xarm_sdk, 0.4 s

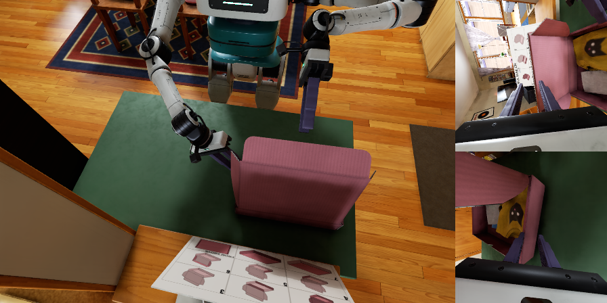R 594 79 74, 1 56 -83, 3 -83 -56, 37. L 593 262 365, 92 4 -39, -39 -2 -92, 42. Base. Camera 986 180 903, -46 -15 -87, -22 97 -5
right.set_servo_cartesian([593.6, 79.4, 74.1, -146.0, -1.2, 1.2])
right.set_gripper_position(247)
left.set_servo_cartesian([592.9, 261.8, 364.6, -113.2, -0.2, -87.5])
left.set_gripper_position(279)
base.move(0.0, 0.0, 0.0)

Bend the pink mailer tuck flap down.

right.set_servo_cartesian([593.3, 78.7, 67.5, -146.9, -1.2, 1.2])
right.set_gripper_position(242)
left.set_servo_cartesian([599.3, 236.0, 383.0, -126.2, -0.2, -87.5])
left.set_gripper_position(278)
base.move(0.2, 0.0, 0.0)
